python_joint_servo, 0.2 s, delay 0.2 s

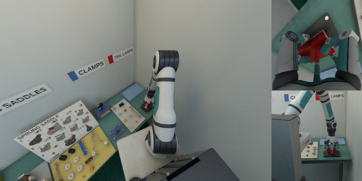R joints 25 39 122 3 18 -49, 445 -173 889, 2 1 -100, 93 36 2, 70, tips 0 -44 146, 26 -9 107, 24 36 149, -24 36 148, -26 -9 108. Torso joints 795. Base. Camera 14 156 1738, 60 -25 -76, -39 -92 0
arm.servo_j([0.433, 0.681, 2.137, 0.054, 0.313, -0.851])
arm.gripper.move(0.070)
arm.move_thumb(0.000, -0.044, 0.146)
arm.move_index(0.026, -0.009, 0.107)
arm.move_middle(0.024, 0.036, 0.149)
arm.move_ring(-0.024, 0.036, 0.148)
arm.move_little(-0.026, -0.009, 0.108)
torso.move(0.795)
base.move(0.000, 0.000, 0.000)

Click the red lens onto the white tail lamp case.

arm.servo_j([0.432, 0.682, 2.139, 0.052, 0.307, -0.848])
arm.gripper.move(0.086)
arm.move_thumb(0.000, -0.055, 0.146)
arm.move_index(0.026, -0.009, 0.108)
arm.move_middle(0.028, 0.041, 0.149)
arm.move_ring(-0.028, 0.041, 0.148)
arm.move_little(-0.026, -0.008, 0.109)
